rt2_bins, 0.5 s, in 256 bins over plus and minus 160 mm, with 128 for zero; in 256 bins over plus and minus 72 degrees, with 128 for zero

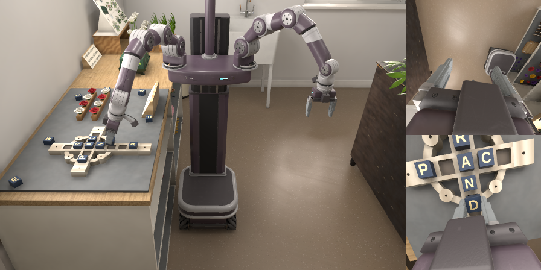R 506 -450 89, -9 -35 -93, -100 0 9, 35. L 398 503 160, 0 0 -100, 0 -100 0, 94. Base. Camera 1763 -27 932, -84 0 -55, -1 100 0

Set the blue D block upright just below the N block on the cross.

0 130 129 113 127 126 128 188 128 128 128 128 128 128 0 128 128 128
